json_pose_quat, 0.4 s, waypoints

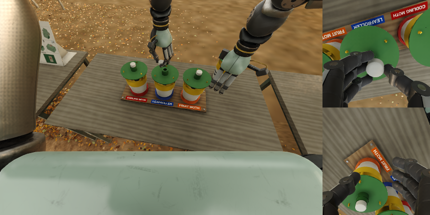R 444 -259 272, 0 1 -100, -76 64 0, 53, tips 0 -36 145, 23 35 147, 0 34 147, -23 35 146. L 589 -1 275, -3 0 -100, 50 86 -2, 24, tips 0 20 144, 23 -13 145, 0 -22 147, -23 -12 145. Base. Head 0 60. Camera 122 -2 626, 50 0 -87, 0 -100 0
{"right": {"position": [0.444, -0.259, 0.272], "rotation": [0.001, -0.422, 0.907, 0.002], "gripper": 0.053, "thumb": [0.000, -0.036, 0.145], "index": [0.023, 0.035, 0.147], "middle": [0.000, 0.034, 0.147], "ring": [-0.023, 0.035, 0.146]}, "left": {"position": [0.589, -0.001, 0.275], "rotation": [0.014, -0.260, -0.965, 0.005], "gripper": 0.024, "thumb": [0.000, 0.020, 0.144], "index": [0.023, -0.013, 0.145], "middle": [0.000, -0.022, 0.147], "ring": [-0.023, -0.012, 0.145]}, "base": [0.000, 0.000, 0.000], "head": [-0.001, 1.048]}

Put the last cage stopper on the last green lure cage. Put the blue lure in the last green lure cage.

{"right": {"index": [0.023, 0.034, 0.147], "middle": [0.000, 0.035, 0.147], "ring": [-0.023, 0.034, 0.146]}, "left": {"position": [0.594, -0.024, 0.254], "rotation": [0.014, -0.260, -0.966, 0.008], "gripper": 0.009, "thumb": [0.000, 0.013, 0.142], "middle": [0.000, -0.009, 0.143], "ring": [-0.023, -0.013, 0.145]}, "base": [0.001, 0.000, 0.000], "head": [-0.010, 1.045]}
